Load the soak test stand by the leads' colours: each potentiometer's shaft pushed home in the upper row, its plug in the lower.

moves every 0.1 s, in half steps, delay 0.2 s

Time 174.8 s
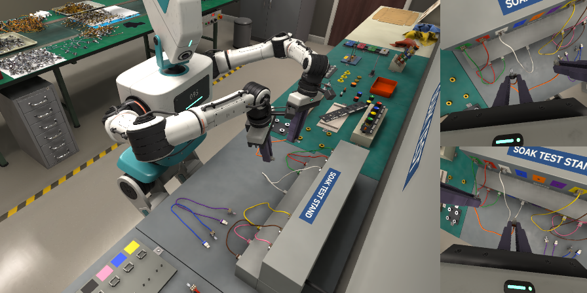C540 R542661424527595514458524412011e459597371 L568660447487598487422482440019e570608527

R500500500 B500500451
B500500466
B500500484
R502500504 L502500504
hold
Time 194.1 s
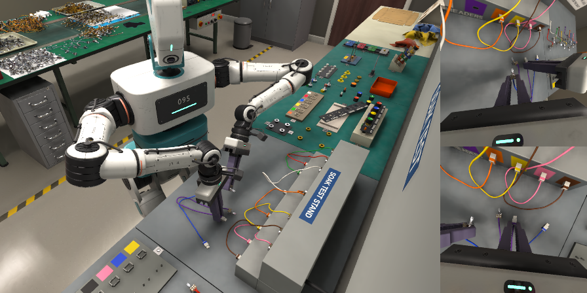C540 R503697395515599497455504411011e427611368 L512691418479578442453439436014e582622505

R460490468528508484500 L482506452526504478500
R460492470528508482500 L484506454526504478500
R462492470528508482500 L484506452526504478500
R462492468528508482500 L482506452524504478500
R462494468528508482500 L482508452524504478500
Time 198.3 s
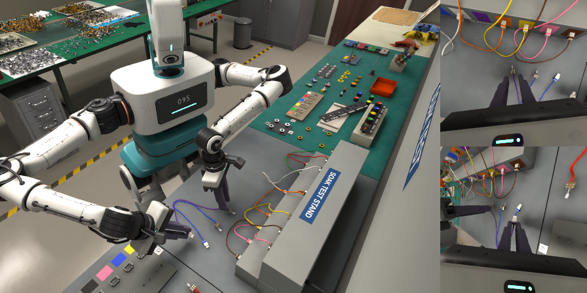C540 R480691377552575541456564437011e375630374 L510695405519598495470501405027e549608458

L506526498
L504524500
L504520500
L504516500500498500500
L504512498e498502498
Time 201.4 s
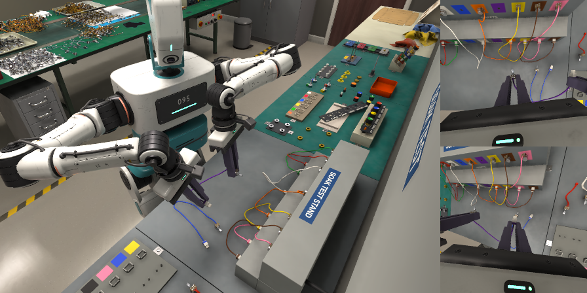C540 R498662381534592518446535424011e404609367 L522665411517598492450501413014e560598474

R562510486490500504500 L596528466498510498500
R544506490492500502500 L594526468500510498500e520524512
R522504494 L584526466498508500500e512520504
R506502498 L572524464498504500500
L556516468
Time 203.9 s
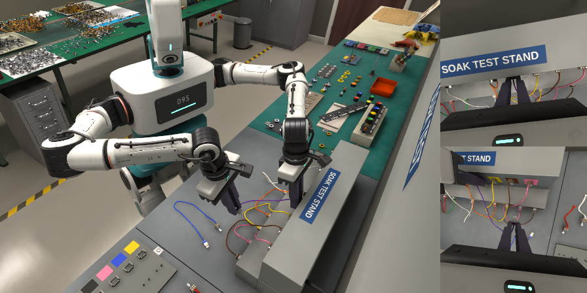C540 R516664378529595509443525421011e422606369 L564676391517598488440501420014e565611473

hold
L512496492496498498500
L500498500500498502514
L498500502500500502500
L498500502
hold
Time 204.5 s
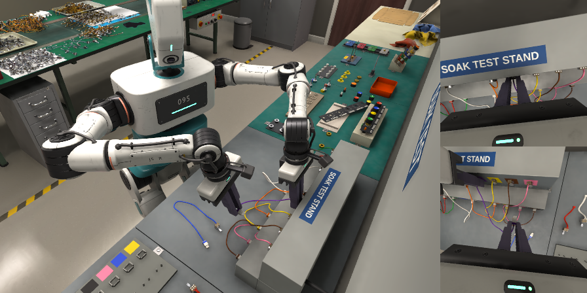C540 R516665378529595509443525421011e422606368 L564676391516598489441500420024e566611473

L498496500e498492500
L496476502e496482504
R502502502 L492456512e498474510
R512510514496500504500 L494450540500500502500
R524522528492500508500 L500454568498500504500
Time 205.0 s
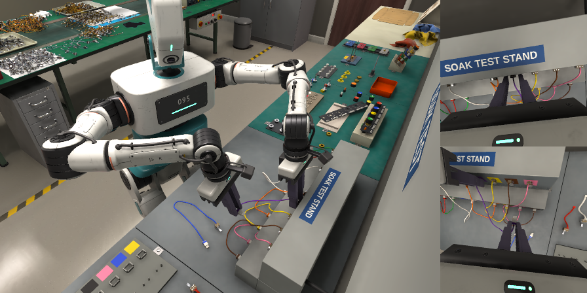C540 R516665378529595509443525421011e422606368 L562671393516598488440500420028e565607475

R538534540490500510500 L508470588496500504500
R546540548488500510500 L512486598496500504500
R550544554488500510500 L512492602496500506500
R552546556488500512500e590496540 L510492604496500506500e530506610
R552546556486500512500e594498550 L510492604496500506500e522508610
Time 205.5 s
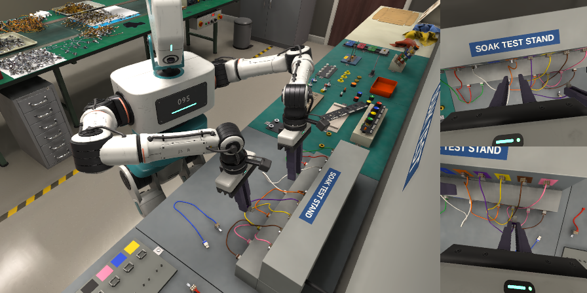C540 R527675389519598500442512420011e440605374 L564663416513598484440495420028e576605499

R550548556488498510500e588508552 L512492602496500506500e514516608
R550552556492498506500 L512492596498500506500
R550552556 L510494586498500506500
R548544552 L508496566
R544538544 L504496546500500502500
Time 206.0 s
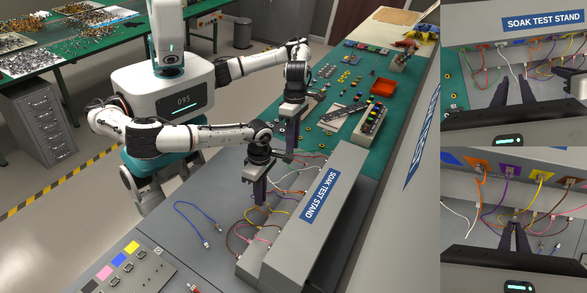C540 R541688405511599491442499419011e464609387 L568661443508598479441488420028e580610529

R536528524 L502498524500500502500
R528518506
R516510498
hold
hold
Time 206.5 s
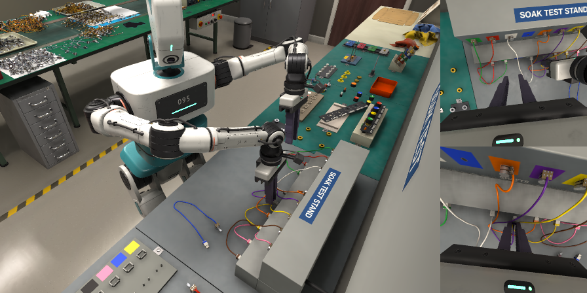C540 R550695411511599492442500419011e472615394 L568660449507597479441487421028e579612535

hold
hold
R502500498500502500500
R506498496
R506500496502502500500
R506500494
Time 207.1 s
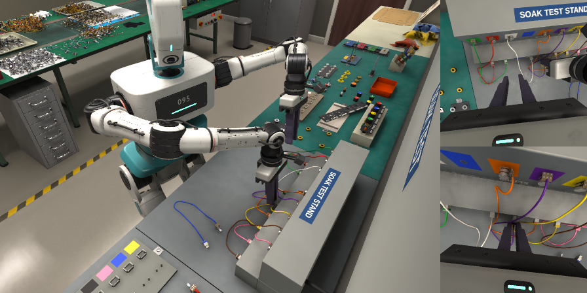C540 R551695410511599491441500419011e472615394 L568660449507598479441487420028e579612535

R510500488498500498500
R516498482496500496500
R526496468494500492500e502494504
R536494456492500488500
R532494458490502488500
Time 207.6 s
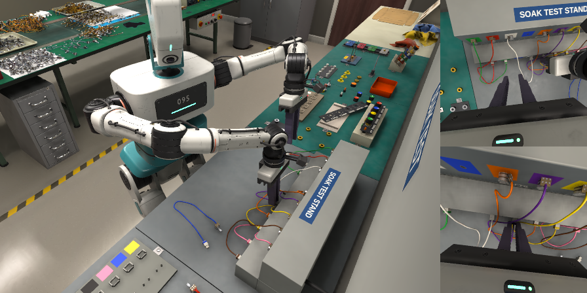C540 R552695409512599492442501419011e473616395 L568660450507597479441487420028e579612535

R532494458
R532494458
hold
hold
R514498480494504494500
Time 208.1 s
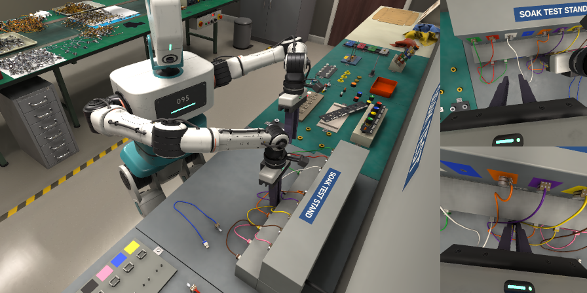C540 R553695409512599492442501419011e473616395 L568660450507597479441487420028e579612535

R498500498498504500513
R496502502
R496502502498500500500
hold
hold
hold
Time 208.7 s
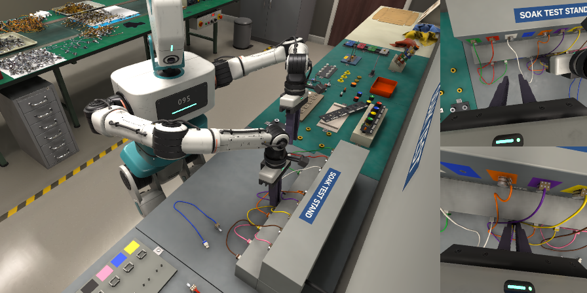C540 R552695409511599492441500419017e473616395 L568660449507598479441487420028e579612535

R500496500
R496476502
R492452504 L498500498
R476436494e474456486 L484508488
R458434480502500498500 L466516472502502498500
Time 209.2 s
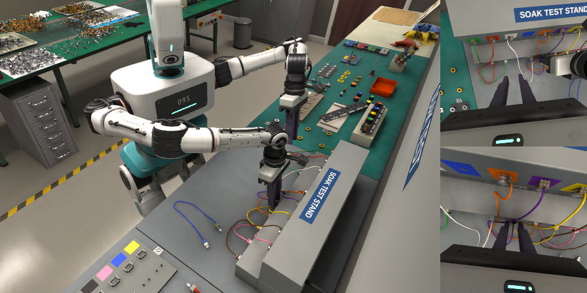C540 R551692409511599492441500419024e472613394 L568660449507598479441487420028e579612535

R436458460504500496500 L450524458504504498500
R422486444506500496500 L440530448504506498500
R418498440506500496500e408492434 L434532442504506498500e498478420
R416502440506500496500e404494444 L432532440502506498500e494478414
R416504440506500496500e402502450 L432532440502506498500e490486410
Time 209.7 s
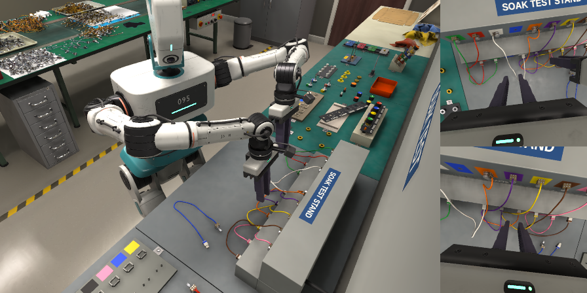C540 R536681400515599494441504419024e452605379 L556666439507598481438490422028e580608518

R416506438504500496500e400510456 L430534442502506498500e484492406
R416506438504500496500e400514464 L430534440502506498500e476496406
R418504438506500496500e398516472 L430534440502506498500e470498406
R418504438506500498500e400518482 L430534440502506498500e464502408
R416504438504500498500e400522488 L430534442502506498500e458506412
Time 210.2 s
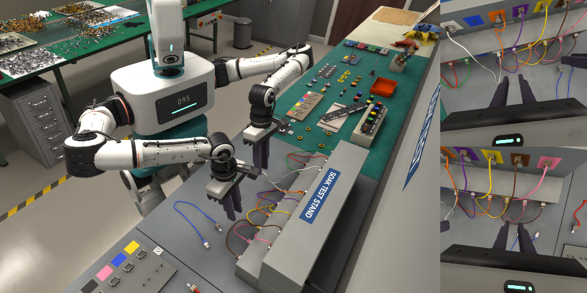C540 R512682383520598499442511420024e422608368 L537676422509598484434494426028e574605491

R416504438504500496500e400524496 L430534442502506500500e452510414
R418504440506500496500e402522504 L430534440502506498500
R422504444504500496500 L432534440502506498500
R430502448504500498500 L432532442502506498500
R448502460504500498500 L438530446502506498500
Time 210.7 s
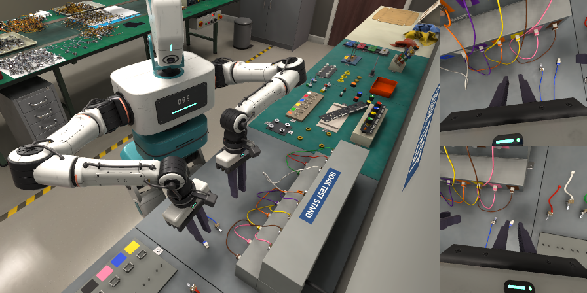C540 R489683366525597504442518420024e395614368 L517686406510599487429498429028e559609467

R464502472 L446528452500506498500
R480502486500500500500 L458520464500504500500
R494500496 L470514476500502500500
L486506486e482500488
hold
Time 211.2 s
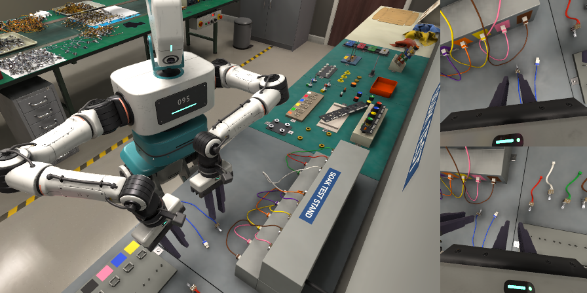C540 R478683358527596506443521421024e386618370 L502693393511599489426501432028e545614454

L500500500
hold
L500500500500502500500
hold
hold
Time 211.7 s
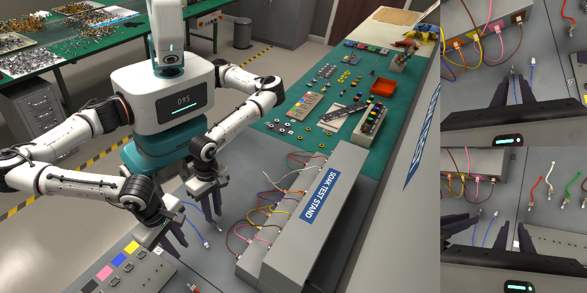C540 R478683358527596506443521421024e387618370 L501693392511599488426501433028e544614453

L502514498
L504526496500504500500
L504528496
L502526496498504498500
L502524498498504498500
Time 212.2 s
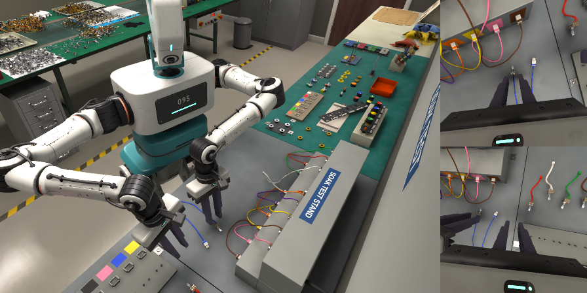C540 R478683358527596506443521421024e387618370 L501697392511599488425501434028e545616453

L502520498
L502516498500502500500
L502512498
L502506498500502500500
hold
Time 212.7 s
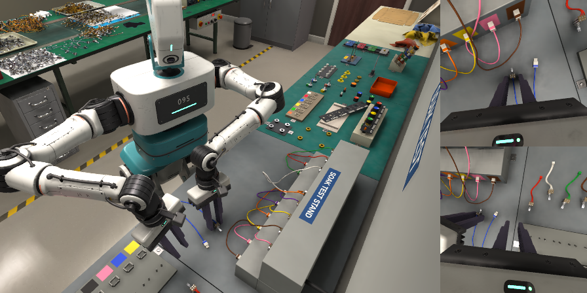C540 R478683358527596506443521421024e387618370 L502703391512598487423501436028e545619452

hold
L500500500500500500472
hold
hold
hold
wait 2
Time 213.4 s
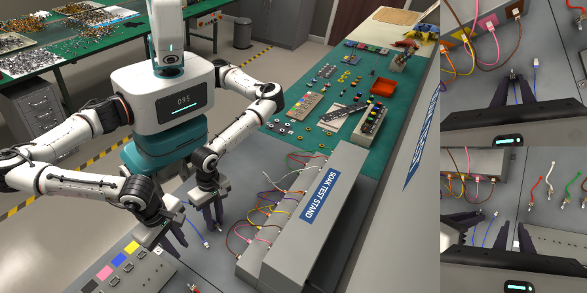C540 R478683358527596506443521421024e387618370 L502703391512598487422501437015e545619452

L500496502
L498476504
L498456508498498502500e506468510
L502458514492494508500e530472526
R502502502500502500500 L508470518486492516500e554490540
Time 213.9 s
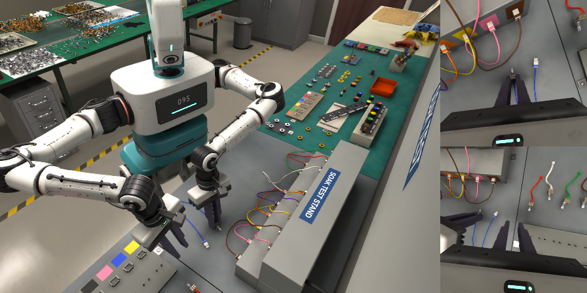C540 R478683358527596506443521421024e387618370 L502700391511598487422501437014e545616453

R514510516496510504500 L512480516482490522500e566498552
R524520534492518508500 L512486516480486524500
R532526546492524512500 L512490516478486524500
R538530550490530514500 L512492516476486522500
R538532552490530514500e584474490 L512490516476486522500
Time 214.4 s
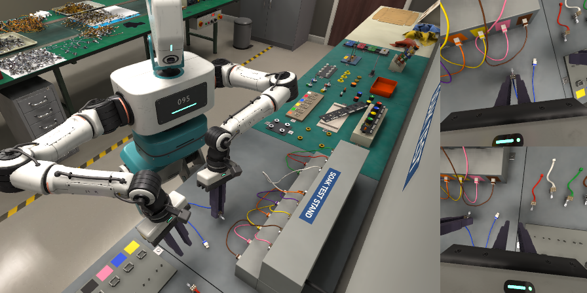C540 R482686363523597500435515426024e393616368 L504693396497596471431477431014e562615468

R536530552492528512500e588474496 L512490518476488522500
R530524542494524510500 L512490516476488520500
R522518532498518508500 L512492516476488518500
R512508516500510504500 L506496510486492512500
R504502504500504502500 L500498502496498504500
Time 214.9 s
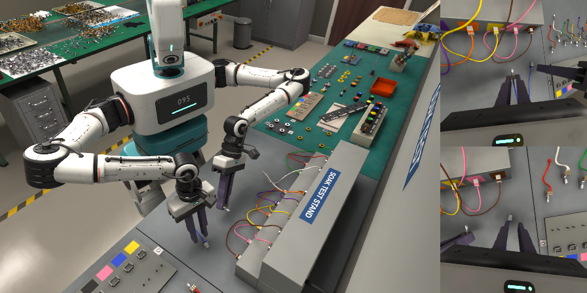C540 R491694376509599488417501444024e415611367 L508690400483584449448448433014e576622486

L498500498
hold
hold
R500516500
R502530498
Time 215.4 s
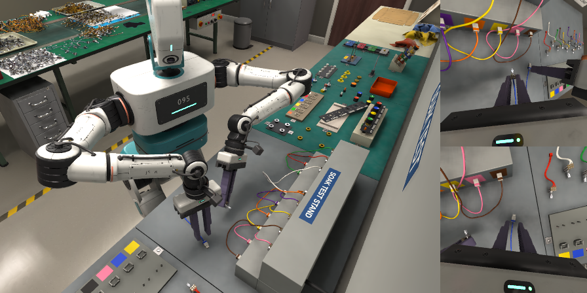C540 R492695377507599488415500447024e417610367 L508690401481581445451443434014e576623488

R502532496500502500500
R502528496
R502524496
R502516498
R500508500
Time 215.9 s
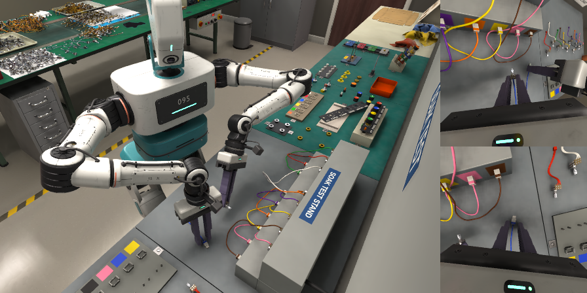C540 R493702376507599488415500448024e418614366 L508690401481581445451444434014e576623488

hold
R500502500502500500500
R500502500502500500476
hold
hold
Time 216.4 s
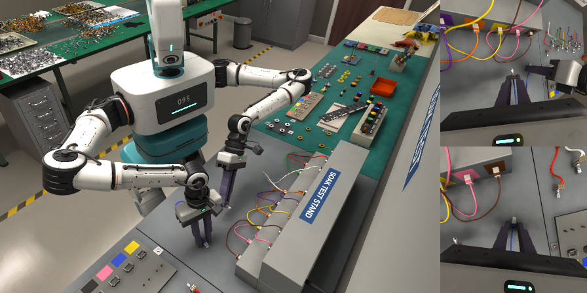C540 R493704376507599489415500448024e418615366 L508690401481581445451443434014e576623488

hold
hold
hold
R500498500 L500496502
R498478502 L496482508504502496500e494474494
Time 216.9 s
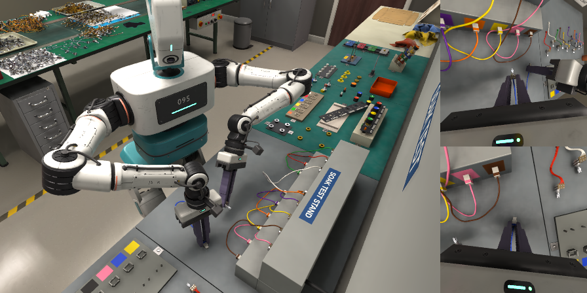C540 R493704376507599489415500448011e418615366 L508690401481581445451444434014e576623488

R494454504 L490464516510506490500
R486434510502498496500 L484448522516510486500
R482418514504498490500e450470508 L488436524520512484500
R480410516506496486500e434472510 L504430518520514480500
R482406514506494484500e432478512 L524430506520514480500
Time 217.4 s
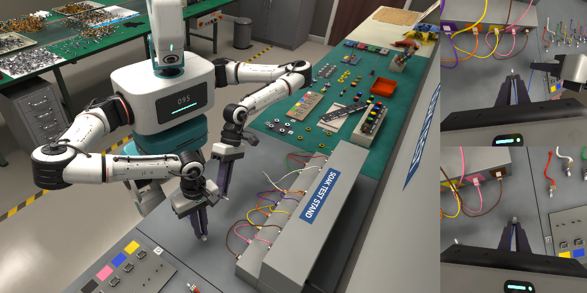C540 R490690378511599490415504447011e411610367 L506678406486588455441456432014e572611484

R494406508508494484500e444484512 L544440494520514480500
R508410504510494484500e460488510 L556450484518514480500
R520424498508494486500e482490506 L554460482514512482500
R526440494506496488500e498490504 L544468486512510484500
R518468494 L528482492506506490500
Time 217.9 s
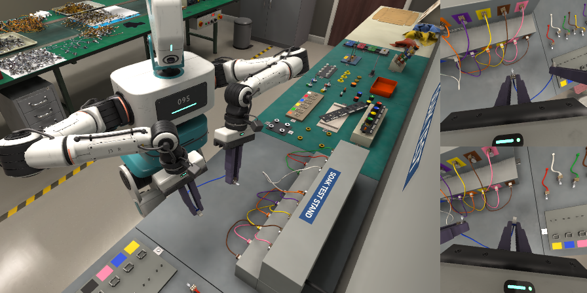C540 R490665380527596498421521443011e398605370 L517663404498596472426480435014e566600480

R506490498 L510494496502502496500
R502500500
hold
hold
hold
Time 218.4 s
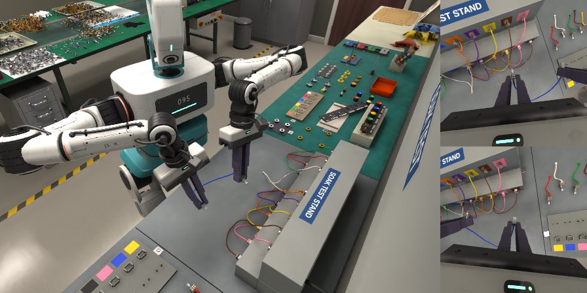C540 R492660379530595499422524443011e398604370 L520660403502597475424485437014e565599479

hold
R500502500
hold
hold
hold
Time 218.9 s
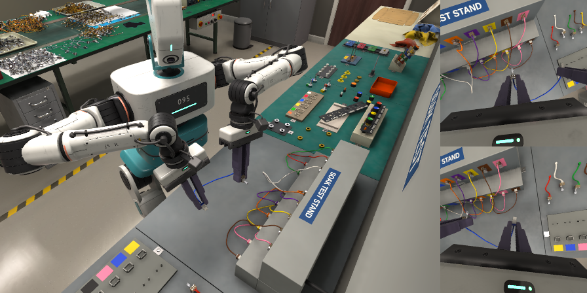C540 R492661379530596499421524443011e398604370 L520660403502597475424485437014e565599479

B500500504
B500500517
R500500500 B500500534
R502500500 L502500502 B500500549
R502500500500498500500 B500500559
R502500502 L502500502 B500500563
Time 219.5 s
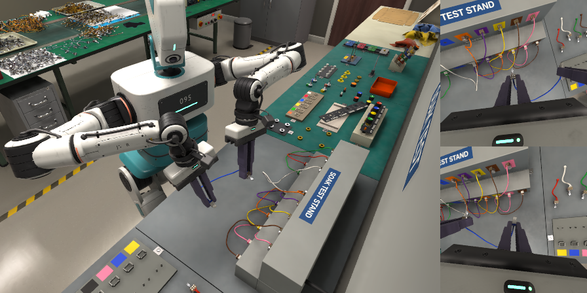C540 R503661384530595502427524436011e410604365 L528660410504597475430485430014e565599490

B500500561
B500500552
B500500539
L498500498 B500500522
R498500498
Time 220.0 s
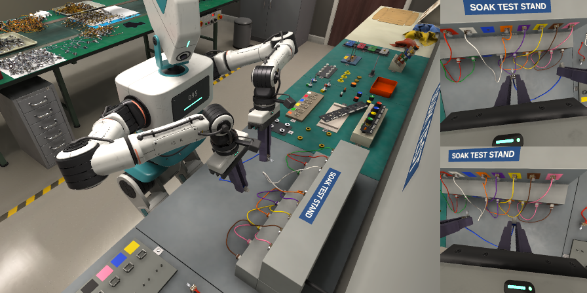C540 R524661397528596509443524421011e437604360 L544660428509597477446485417014e563599514

L498500496
R498500498
hold
hold
hold
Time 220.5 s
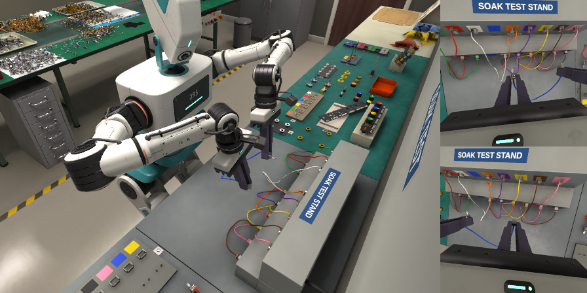C540 R525661398528595509444524421011e438605359 L544660429510597477447485416014e562599515

hold
R520510510 L518510496504502498500
R540518518 L540522494506504496500
R544520518 L560532490508506496500
R536516516 L570538488512506494500
R520508510 L578542484512506492500
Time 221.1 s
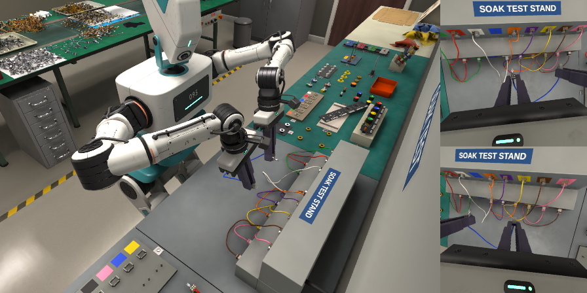C540 R530663400528596509444524421011e445604361 L550663428511597480445489417014e563602513

L580542482512506492500
L574536480508506494500e494518468
L562528474
R500500500 L548516474
L532506478500500498500
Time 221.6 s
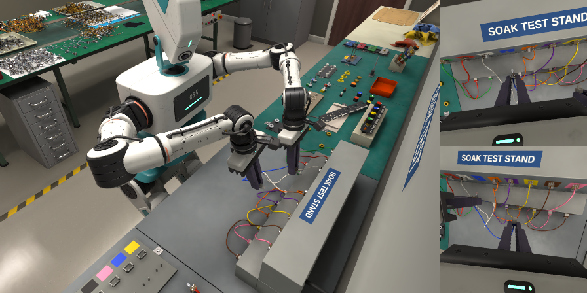C540 R534665402528595509444524421011e448604361 L571674423515598489441500420014e562609504

L516502488
L506500496
hold
hold
hold
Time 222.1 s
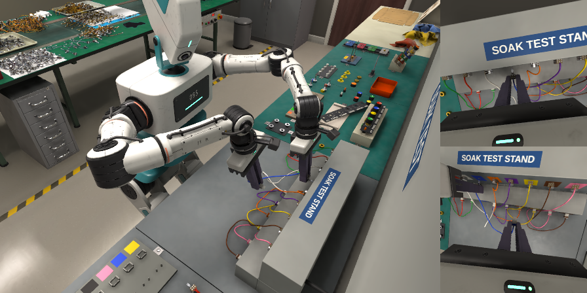C540 R534665402528595509444524421011e448605361 L577676419516598489440501420014e561610501

L504498496
L508498494
L508500494
L508500494
L510500494
L514500490
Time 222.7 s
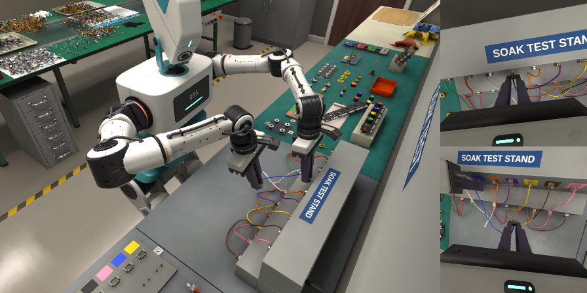C540 R534665402528595509444524421011e448605361 L578676418515598489440501420014e561611500

L516498488498500498500
L520498486496500496500
L526496484494500492500
L532494480492500490500
L528494484
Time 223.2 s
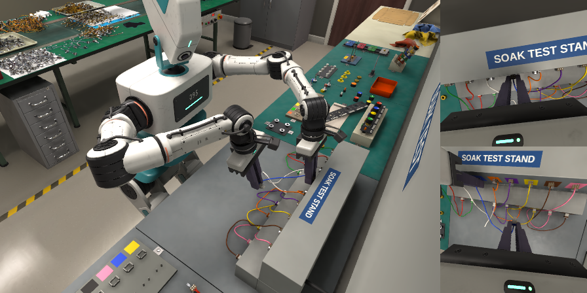C540 R534665402528595509444524421011e448605361 L581676416515598489440501420014e560612497

L528494484492498492500
hold
hold
L512496492496498496500
L500498500498498500514
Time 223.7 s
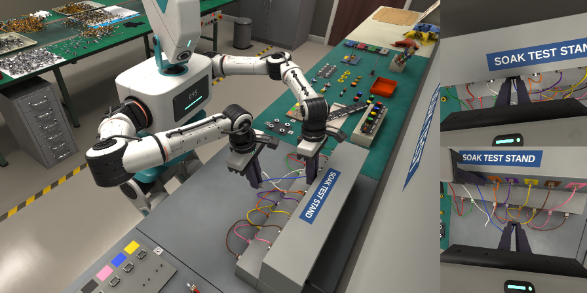C540 R533665402529595509444524421011e448605361 L581676416516598489440501420014e560612497

L498500500500500502500
L498500500
hold
hold
hold
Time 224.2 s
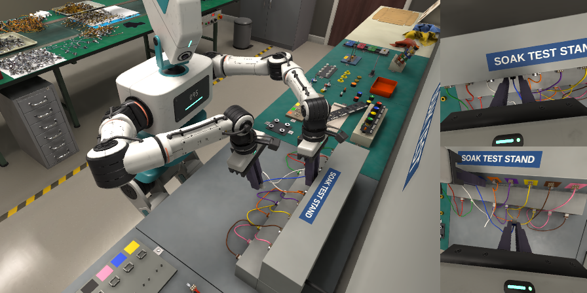C540 R534665402528595509444524421011e448605361 L581676416515598489440500420028e560612497

L498496502
L496476504e498482506
R502502502 L494454510e496468512
R512512514496500502500 L494450538498500500500
R526522526494500506500 L498456568498500502500
R538532540490500510500 L508470590496500506500
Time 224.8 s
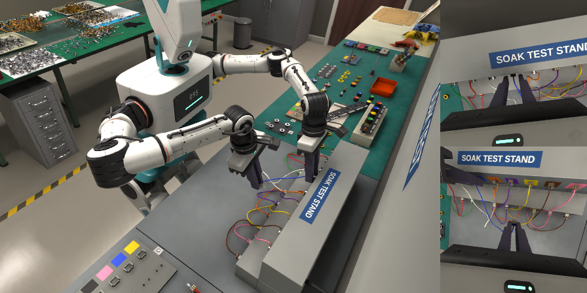C540 R534666402528596509444524421011e450604362 L580669418516598489440500420028e561607502

R546540548488500510500e588486546 L512484598496500506500
R552544554488500510500e596490558 L512492602496500506500
R554546556488500512500e598500566 L512492602496500506500
R552548556486500512500 L512492602496500506500
R552548554488500510500 L512492602496500506500
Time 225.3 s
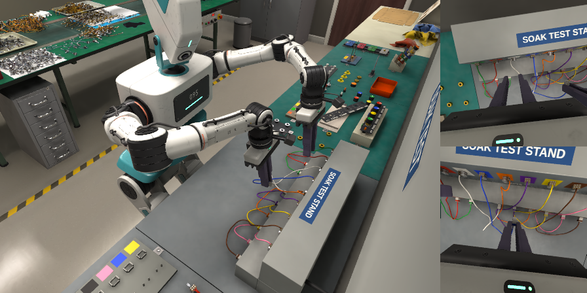C540 R546676415518598499442510419011e475602376 L582663443512598484440494420028e568606531

R552550556494500504500 L510492596496500506500e490512596
R550552556498500500500 L510492586496500506500e486512584
R548546550 L506494566e488510558
R544538542 L504496546500500504500
R536528524 L502498522
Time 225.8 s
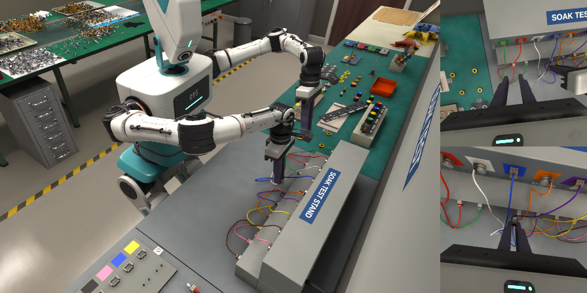C540 R561690430511599492442500419011e494610394 L586661469507598479441487420028e565610556

R528518506 L502500506
R516510498
hold
hold
hold
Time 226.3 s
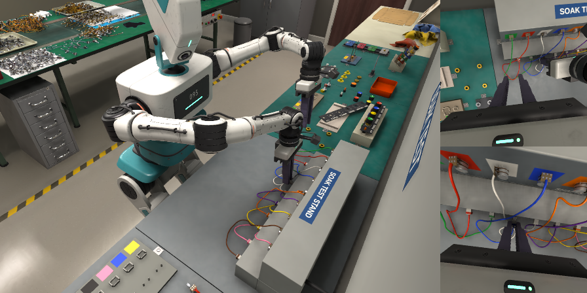C540 R568696434512599492442500419011e498615399 L586660473506598479441487420028e565611559

R500500500
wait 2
R504498500
R506496498
R506498498500502502500
R508500496
R512498490498500498500
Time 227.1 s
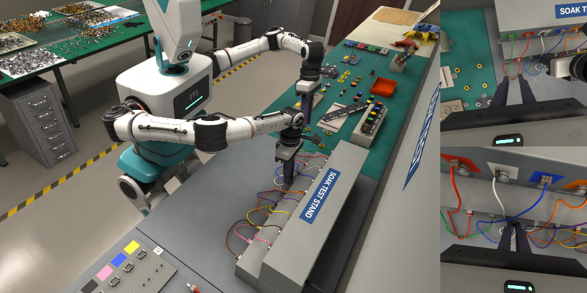C540 R569695434511599492442500419011e499615400 L586660473506598479441487420028e565611559

R516498482496500494500
R530496468494500490500
R540492454490500486500e498492498
R538492456490502486500e496488498
hold
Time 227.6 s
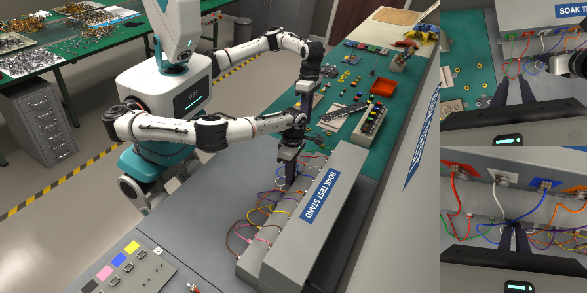C540 R571695433512599492442500418011e499616401 L586660474506598479441487420028e565611559

R538492456
hold
hold
R516498478494504492500
R498502498498504500513
R494504502500502502500
